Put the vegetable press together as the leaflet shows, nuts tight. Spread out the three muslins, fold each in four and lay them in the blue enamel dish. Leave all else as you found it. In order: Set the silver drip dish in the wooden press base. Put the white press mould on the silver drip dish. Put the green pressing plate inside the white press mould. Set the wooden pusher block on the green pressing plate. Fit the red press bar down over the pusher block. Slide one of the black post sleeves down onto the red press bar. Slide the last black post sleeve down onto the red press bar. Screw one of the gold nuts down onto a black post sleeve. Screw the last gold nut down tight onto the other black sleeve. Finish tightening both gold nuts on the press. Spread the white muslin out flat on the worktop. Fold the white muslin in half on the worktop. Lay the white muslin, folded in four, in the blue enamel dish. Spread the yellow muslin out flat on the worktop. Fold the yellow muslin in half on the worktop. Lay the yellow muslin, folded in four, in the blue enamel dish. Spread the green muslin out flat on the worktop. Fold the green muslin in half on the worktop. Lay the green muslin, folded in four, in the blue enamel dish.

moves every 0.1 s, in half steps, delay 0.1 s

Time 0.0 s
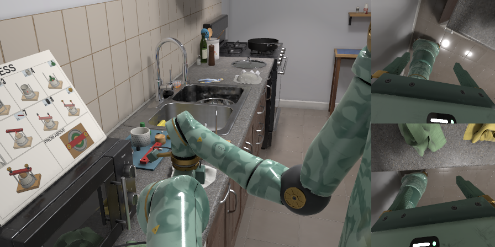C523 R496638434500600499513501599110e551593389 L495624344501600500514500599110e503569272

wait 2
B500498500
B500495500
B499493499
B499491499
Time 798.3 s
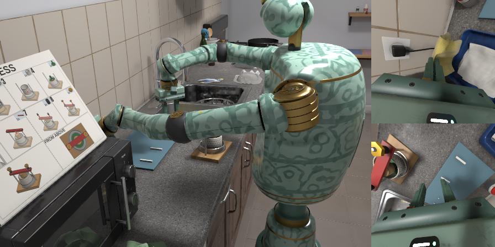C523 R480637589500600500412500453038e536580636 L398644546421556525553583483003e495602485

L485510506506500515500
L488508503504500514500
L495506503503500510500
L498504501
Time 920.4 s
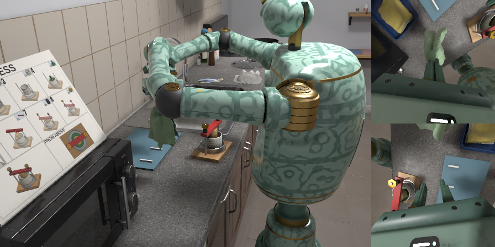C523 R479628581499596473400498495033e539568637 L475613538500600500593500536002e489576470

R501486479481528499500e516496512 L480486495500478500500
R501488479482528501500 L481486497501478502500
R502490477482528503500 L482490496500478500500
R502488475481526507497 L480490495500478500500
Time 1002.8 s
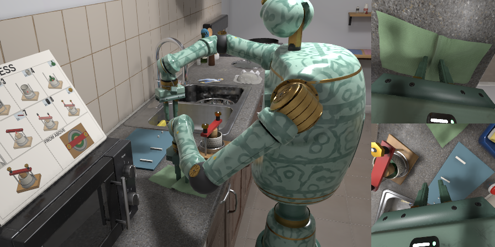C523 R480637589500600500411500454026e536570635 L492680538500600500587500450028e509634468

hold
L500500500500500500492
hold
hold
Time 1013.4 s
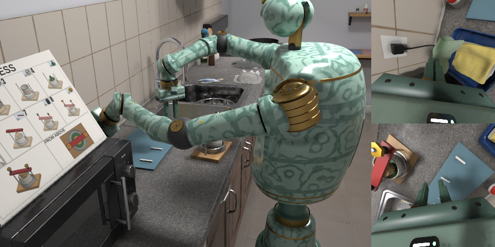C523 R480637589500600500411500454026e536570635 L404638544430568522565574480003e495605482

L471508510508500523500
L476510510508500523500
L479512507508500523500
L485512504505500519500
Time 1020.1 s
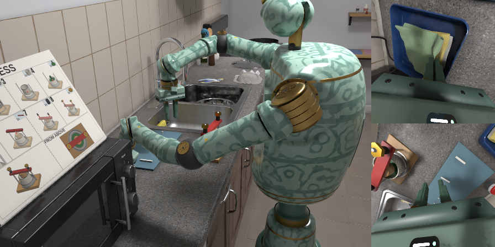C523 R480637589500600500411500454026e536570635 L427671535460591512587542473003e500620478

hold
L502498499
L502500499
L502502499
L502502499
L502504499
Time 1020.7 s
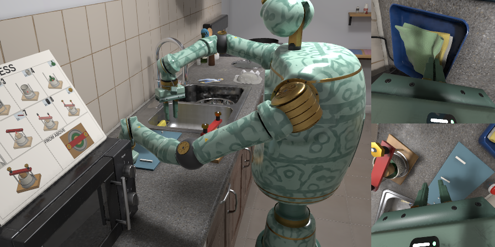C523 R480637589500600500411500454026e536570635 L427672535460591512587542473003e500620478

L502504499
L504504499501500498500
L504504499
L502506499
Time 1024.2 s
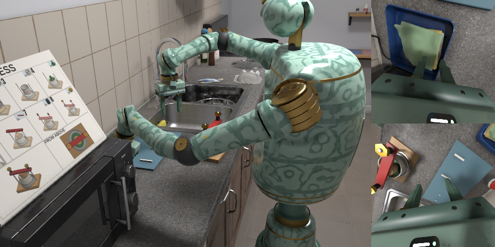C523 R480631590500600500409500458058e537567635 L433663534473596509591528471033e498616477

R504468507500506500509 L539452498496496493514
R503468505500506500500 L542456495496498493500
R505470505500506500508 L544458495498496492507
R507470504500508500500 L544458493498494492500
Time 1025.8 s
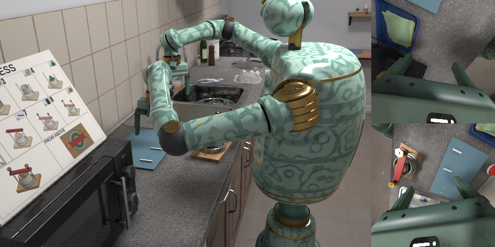C523 R484615593500600500405500470101e543556636 L469629527488599502598512486100e491598460

L508496498
hold
hold
hold
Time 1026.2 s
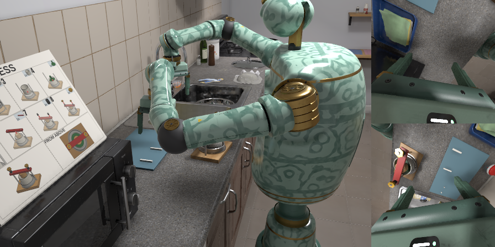C523 R484615593500600500405500470101e543556636 L471627527489599502598511486100e490597459

hold
hold
hold
hold
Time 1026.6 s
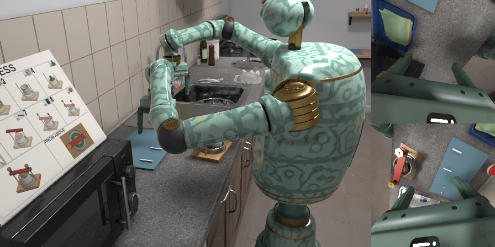C523 R484615593500600500405500470101e543556636 L471627527489599502598511486100e490597459

hold
hold
hold
hold
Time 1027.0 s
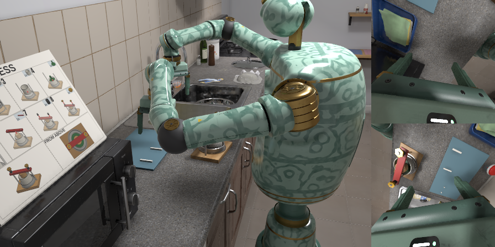C523 R484615593500600500405500470101e543556636 L471627527489599502598511486100e490597459

done
